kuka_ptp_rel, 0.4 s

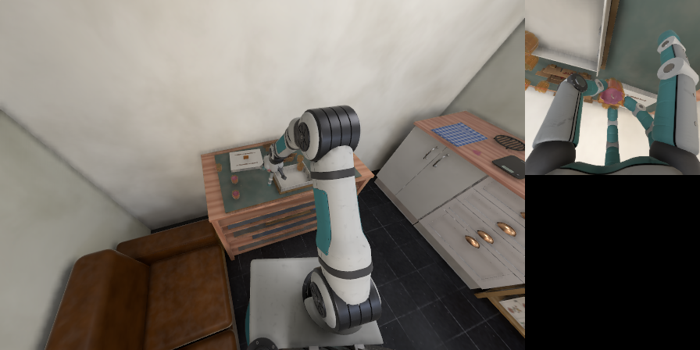R joints -10 38 105 1 11 -57, 687 117 156, 44 8 -90, 35 90 25, 37, tips 0 -26 146, 94 -31 143, 15 21 146, -16 22 147, -96 -31 142. Torso joints 838. Base. Camera 20 185 899, 64 -2 -77, -3 -100 0

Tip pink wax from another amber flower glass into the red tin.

PTP_REL {A1 8.24, A2 0.39, A3 4.54, A4 0.99, A5 -18.92, A6 -11.37}
GRIP(21.9)
SET_index({index_x -1.1, index_y 0.5, index_z 0.9})
SET_little({little_x 3.0, little_y 0.8, little_z 1.0})
